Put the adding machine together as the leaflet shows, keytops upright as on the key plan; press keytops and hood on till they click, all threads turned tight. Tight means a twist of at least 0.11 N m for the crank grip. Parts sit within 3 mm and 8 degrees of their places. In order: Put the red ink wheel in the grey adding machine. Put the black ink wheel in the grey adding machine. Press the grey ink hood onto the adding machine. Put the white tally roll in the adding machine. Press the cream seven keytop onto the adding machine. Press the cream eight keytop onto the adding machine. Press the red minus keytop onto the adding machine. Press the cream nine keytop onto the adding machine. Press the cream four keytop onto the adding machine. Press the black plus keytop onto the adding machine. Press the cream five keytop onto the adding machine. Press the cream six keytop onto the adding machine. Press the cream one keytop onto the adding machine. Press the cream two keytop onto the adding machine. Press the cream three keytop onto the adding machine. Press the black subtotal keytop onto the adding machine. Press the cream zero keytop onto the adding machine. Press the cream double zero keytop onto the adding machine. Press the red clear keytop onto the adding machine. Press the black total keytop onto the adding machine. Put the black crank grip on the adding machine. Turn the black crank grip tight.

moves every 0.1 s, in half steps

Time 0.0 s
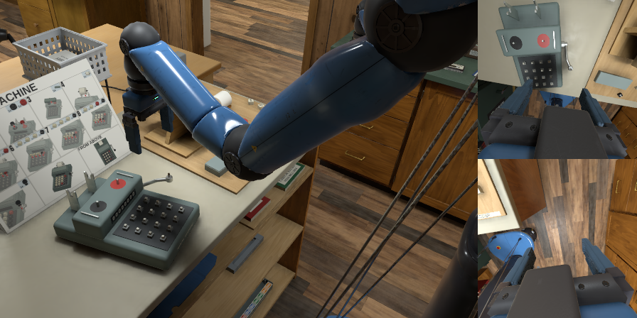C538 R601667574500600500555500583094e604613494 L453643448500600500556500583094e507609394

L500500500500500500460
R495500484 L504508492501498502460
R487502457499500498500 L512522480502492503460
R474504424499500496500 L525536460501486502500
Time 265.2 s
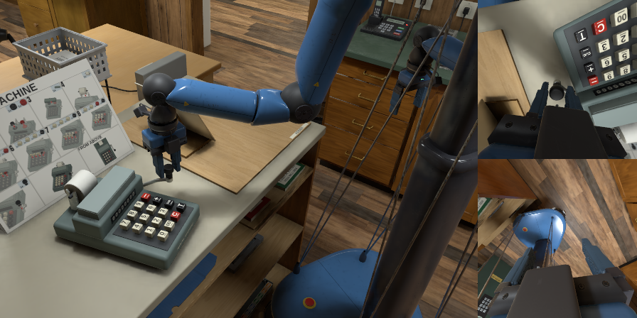C538 R637677544500600500588500547094e675614474 L459675458500600500421500438035e538625464

hold
L500500500500500502500
hold
L500500500500508500500
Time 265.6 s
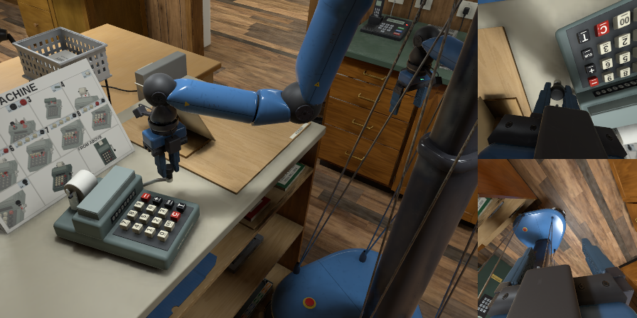C538 R637677544500600500588500547094e675614474 L459675458500600500422500437026e538626464

L500500500500544500500
L500500500500582500500
L500500500500600500500
L500500500500604500500
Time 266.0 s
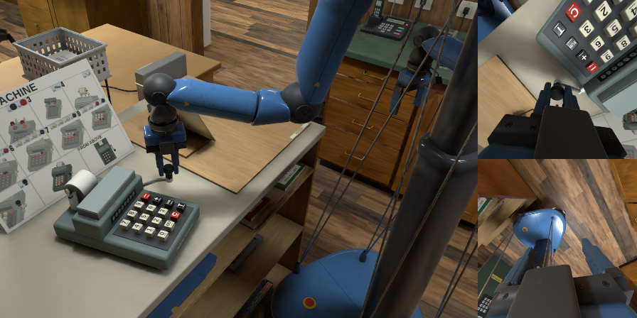C538 R637677544500600500588500547094e675614474 L459675458500600500401500485026e538626464

L500500500500602500500
L500500500500602500500
L500500500500604500500
L500500500500604500500
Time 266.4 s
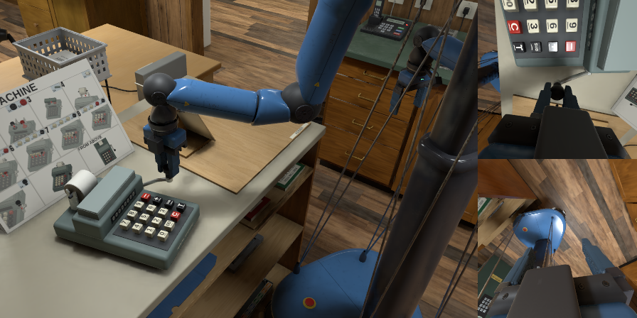C538 R637677544500600500588500547094e675614474 L459675458500600500420500560026e538626464

L500500500500602500500
L500500500500604500500
L500500500500604500500
L498500500500604500500
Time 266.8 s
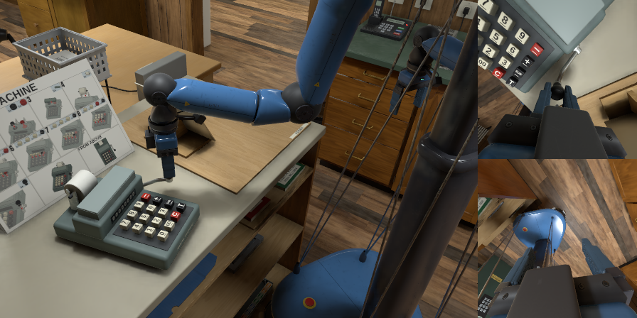C538 R637677544500600500588500547094e675614474 L459675458500600500487500599026e538626464

L498500500500602500500
L498500500500602500500
L498500500500604500500
L500500500502604500500
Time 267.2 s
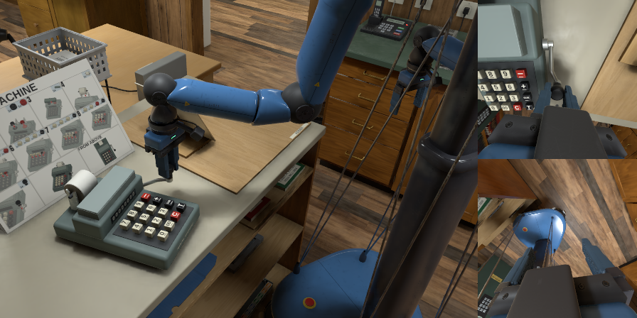C538 R637677544500600500588500547094e675614474 L459675458500600500561500579026e538626464

L500500500502604500500
L500500500500602500500
L500500500500602500500
L500500500500604500500
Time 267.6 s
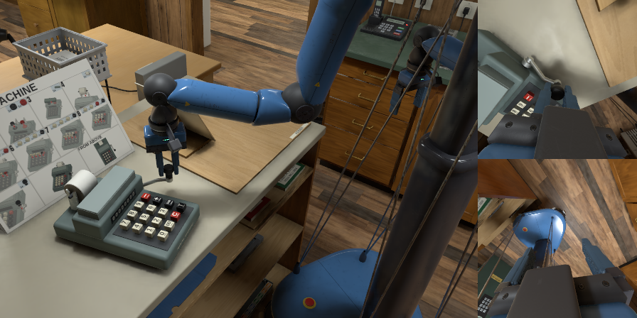C538 R637677544500600500588500547094e675614474 L459675458500600500599500513026e538626464

L500500500500604500500
L500500500500604500500
L500500500500604500500
L500500500500600500500
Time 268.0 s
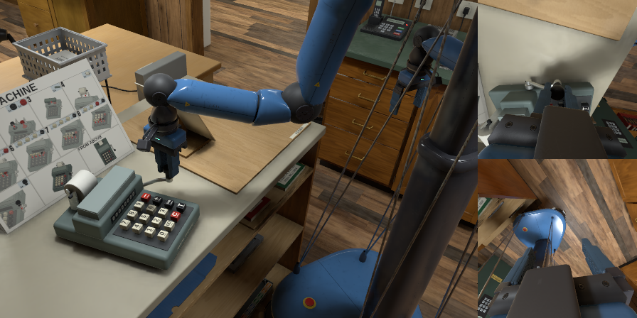C538 R637677544500600500588500547094e675614474 L459675458500600500578500438026e538626464

L500500500500582500500
L500500500500560500500
L500500500500532500500
L500500500500510500500
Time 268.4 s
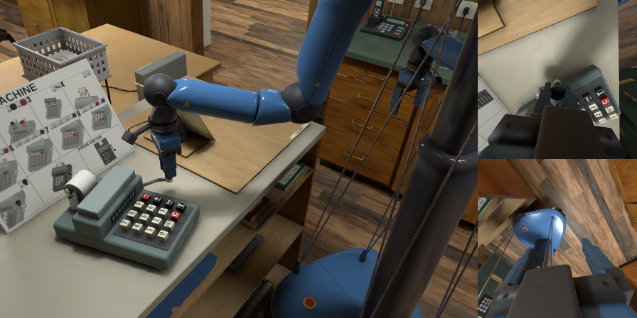C538 R637677544500600500588500547094e675614474 L459675458500600500542500409026e538626464

hold
hold
L500500500500500500510
L500500500500500500509
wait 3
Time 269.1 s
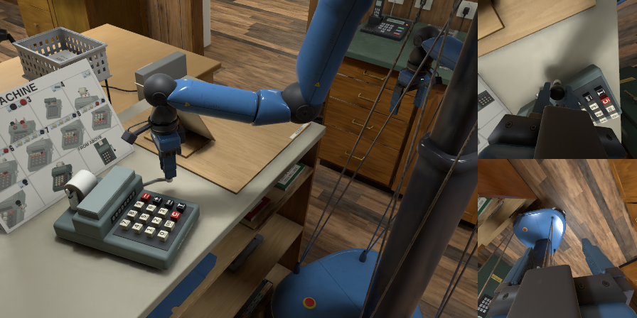C538 R637677544500600500588500547094e675614473 L459675458500600500541500409028e538626464

hold
L500500500500476500500
L500500500500432500500
L500500500500402500500
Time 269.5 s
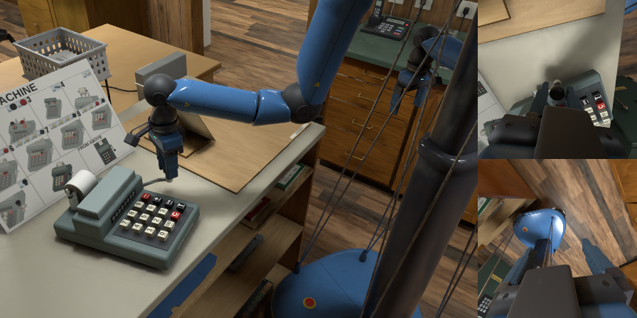C538 R637677544500600500588500547094e675614474 L459676458500600500554500416035e538626464

L500500500500392500500
L500500500500392500500
L500498500500392500500
L500498500500392500500
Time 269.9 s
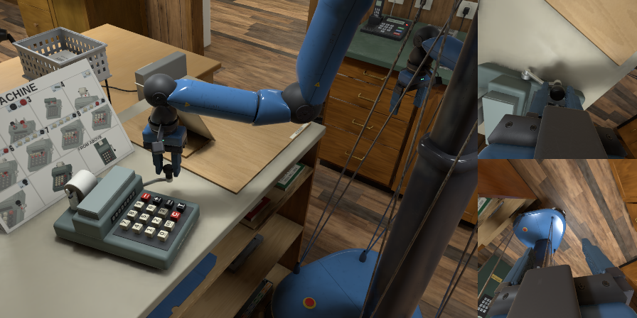C538 R637677544500600500588500547094e675614474 L459675458500600500600500492035e538626464

L500500500500392500500
L500500500500392500500
L500500500500392500500
L500500500500392500500
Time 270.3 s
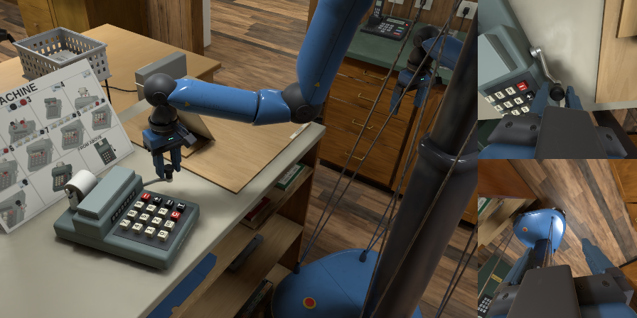C538 R637677544500600500588500547094e675614474 L459676458500600500580500560035e538626464

L500500500502392500500
L500498500502392500500
L500498500500392500500
L500500500500392500500
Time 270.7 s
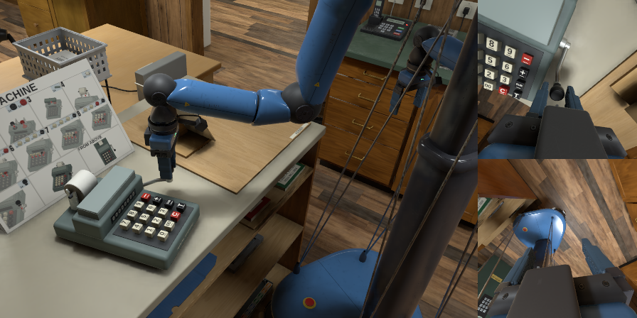C538 R637677544500600500588500547094e675614474 L459675458500600500499500600035e538626464

L502500500500392500500
L502500500500394500500
L500500500500394500500
L500500500500392500500
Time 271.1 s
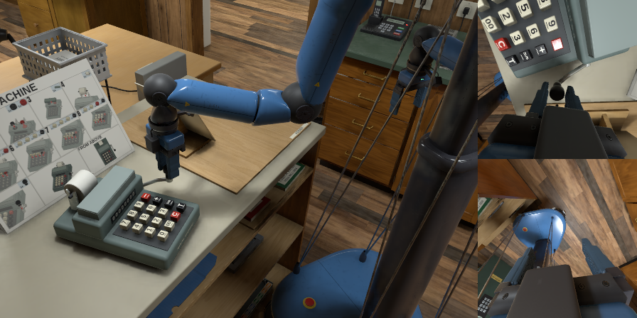C538 R637677544500600500588500547094e675614474 L459676458500600500434500575035e538626464

L500498500500392500500
L500498500500392500500
L500500500500392500500
L500500500500392500500
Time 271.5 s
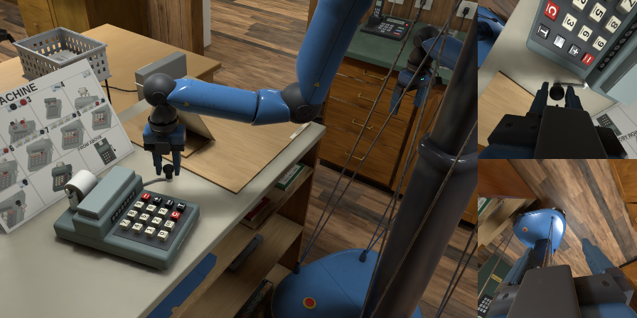C538 R637677544500600500588500547094e675614474 L459676458500600500400500491035e538626464

L500500500500392502500
L500500500500416502465
L500500500500462500500
L500498500500490500500
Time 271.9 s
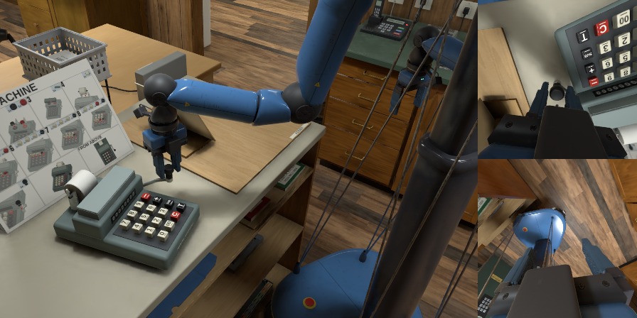C538 R637677544500600500588500547094e675614474 L459676458500600500422500438035e538626464

hold
hold
hold
L500500500500524500500
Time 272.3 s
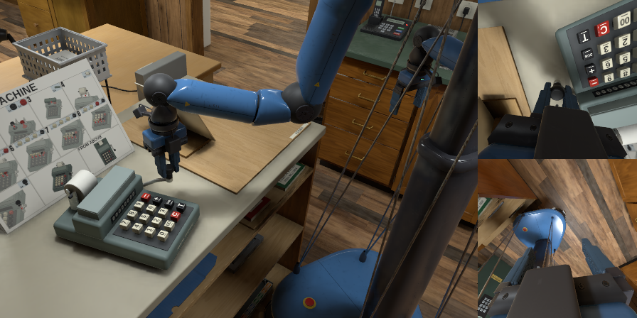C538 R637677544500600500588500547094e675614474 L459675458500600500422500437026e538626464

L500500500500566500500
L500500500500594500500
L500500500500604500500
L500500500500604500500
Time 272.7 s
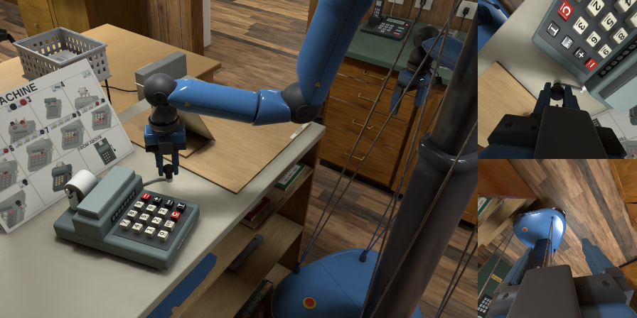C538 R637677544500600500588500547094e675614473 L459675458500600500400500495026e538626464

L500500500500602500500
L500500500500602500500
L500500500500604500500
L500500500500604500500
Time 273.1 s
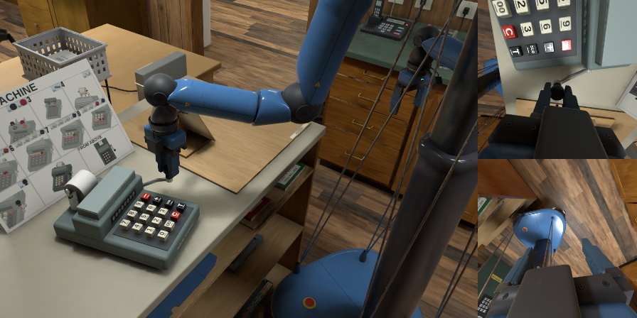C538 R637677544500600500588500547094e675614473 L459675458500600500426500567026e538626464

L500500500500604500500
L500500500500604500500
L498500500500602500500
L498500500500604500500
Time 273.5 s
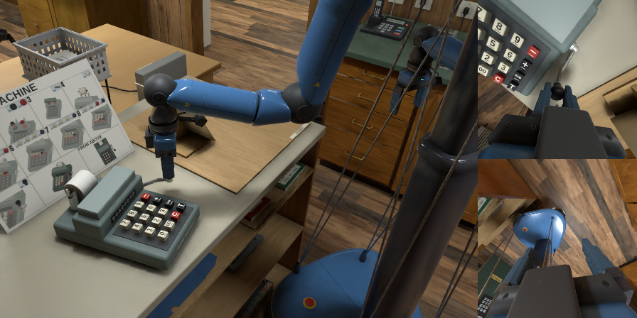C538 R637677544500600500588500547094e675614474 L459676458500600500496500600026e538626464

L498500500500604500500
L498500500500602500500
L500500500500602500500
L500500500500604500500
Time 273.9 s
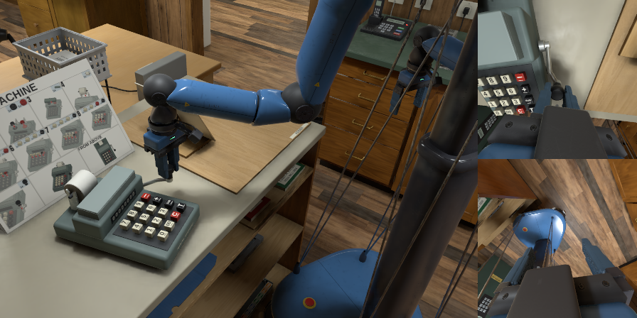C538 R637677544500600500588500547094e675614474 L459676458500600500568500573026e538626464

L500500500500604500500
L500500500500604500500
L500500500500604500500
L500500500500604500500
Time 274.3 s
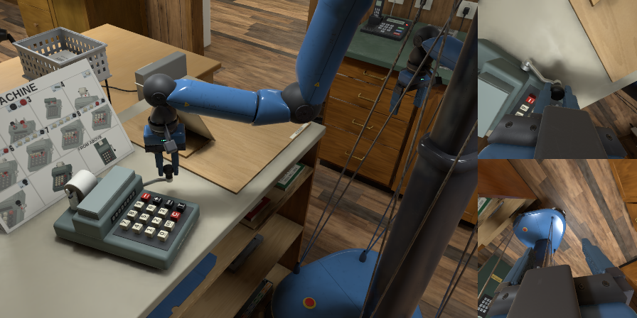C538 R637677544500600500588500547094e675614474 L459676458500600500600500502026e538626464

L500500500500604500500
L500500500500602500500
L500500500500602500500
L500500500500592500500
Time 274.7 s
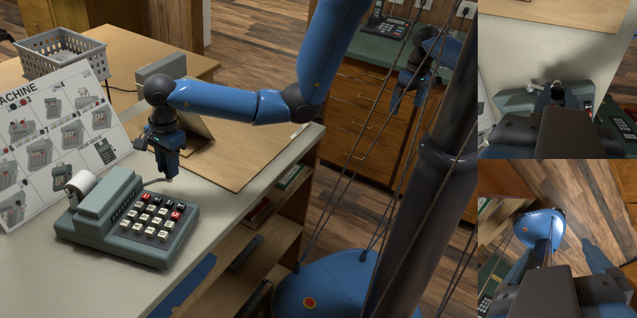C538 R637677544500600500588500547094e675614474 L459676458500600500572500431026e538626464

L500500500500574500500
L500500500500546500500
L500500500500520500500
hold
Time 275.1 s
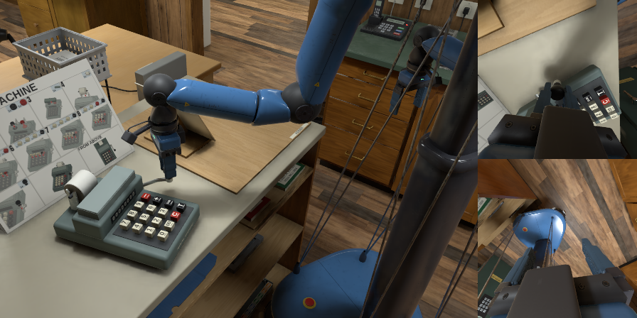C538 R637677544500600500588500547094e675614474 L459676458500600500541500409026e538626464

hold
L500500500500500500510
L500500500500500500509
hold
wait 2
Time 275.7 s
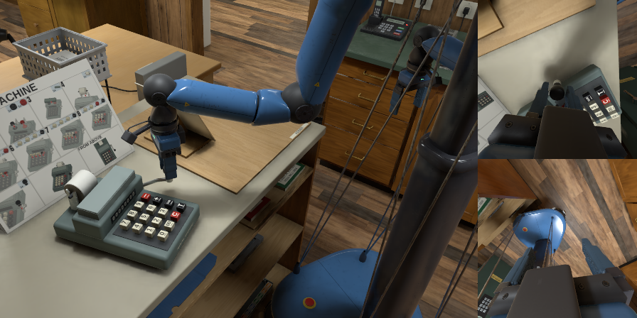C538 R637677544500600500588500547094e675614473 L459676458500600500541500409035e538626464

hold
L500500500500492500500
L500500500500454500500
L500498500500414500500
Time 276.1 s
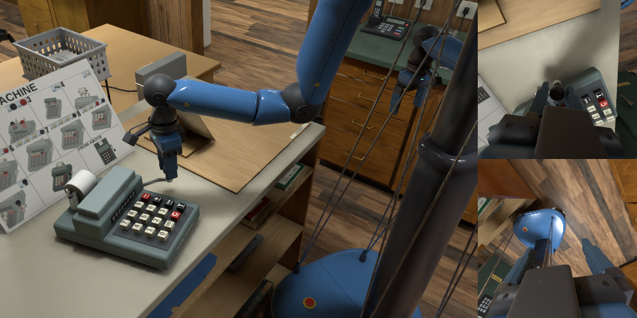C538 R637677544500600500588500547094e675614474 L459676458500600500554500416035e538626464

L500498500500396500500
L500500500500392500500
L500500500500392500500
L500500500500392500500
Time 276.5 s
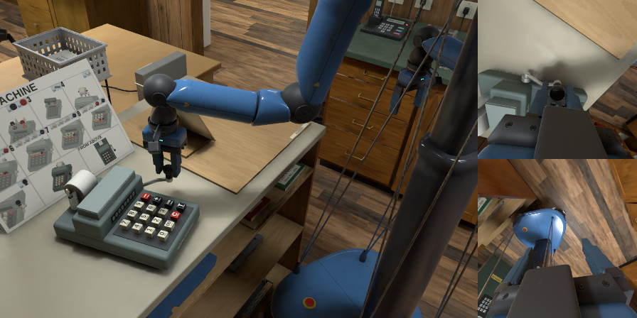C538 R637677544500600500588500547094e675614474 L459676458500600500598500482035e538626464

L500500500500392500500
L500500500500392500500
L500500500500392500500
L500498500500392500500
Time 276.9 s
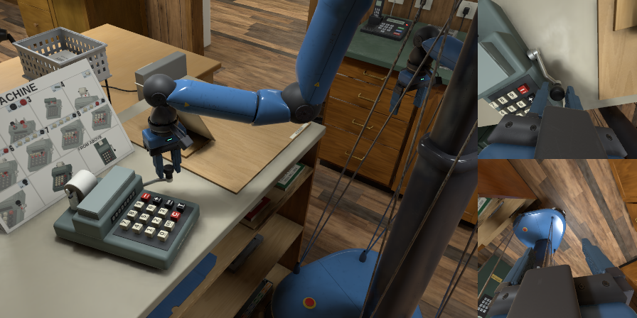C538 R637677544500600500588500547094e675614474 L459676458500600500580500560035e538626464

L500498500500392500500
L500500500500392500500
L500500500500392500500
L502500500500392500500
